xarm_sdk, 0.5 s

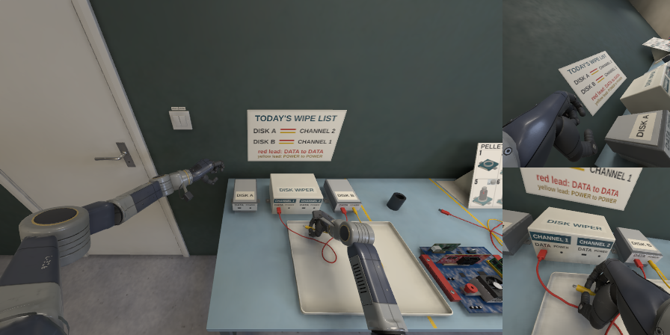R 561 -230 39, 13 41 -90, 94 -33 -1, 0, tips 18 35 106, 19 55 108, 7 44 63, -10 42 57, -22 42 51. L 737 133 172, 47 -53 -71, -47 53 -71, 15, tips 17 -25 106, 17 -69 107, 6 -43 75, -10 -40 66, -21 -39 60. Base. Head 0 37. Camera 122 0 683, 79 0 -61, 0 -100 0
right.set_servo_cartesian([560.7, -230.3, 38.9, -179.5, -25.3, 70.5])
right.set_gripper_position(0)
right.move_thumb(17.7, 35.0, 105.9)
right.move_index(18.6, 55.3, 107.8)
right.move_middle(6.6, 44.4, 63.4)
right.move_ring(-10.0, 41.9, 56.5)
right.move_little(-22.0, 41.5, 51.3)
left.set_servo_cartesian([736.5, 132.8, 172.2, -135.1, -0.1, -138.1])
left.set_gripper_position(137)
left.move_thumb(17.2, -25.4, 105.9)
left.move_index(17.2, -68.5, 107.5)
left.move_middle(5.9, -43.3, 74.5)
left.move_ring(-9.9, -40.2, 66.0)
left.move_little(-21.3, -38.8, 59.9)
base.move(0.0, 0.0, 0.0)
head.move(0.1, 37.3)

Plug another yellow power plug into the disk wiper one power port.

right.set_servo_cartesian([562.5, -211.9, 78.7, -174.8, -25.3, 48.4])
right.move_thumb(18.7, 43.5, 101.7)
right.move_index(20.3, 46.4, 102.8)
right.move_middle(6.6, 45.2, 62.1)
right.move_ring(-10.0, 42.8, 55.6)
right.move_little(-21.7, 42.0, 51.0)
left.set_servo_cartesian([735.6, 133.4, 173.0, -135.0, -0.1, -138.1])
left.set_gripper_position(138)
left.move_index(17.1, -68.6, 107.5)
left.move_middle(5.9, -43.3, 74.7)
left.move_ring(-9.8, -40.3, 66.6)
left.move_little(-20.5, -38.8, 59.9)
base.move(-0.1, 0.0, 0.0)
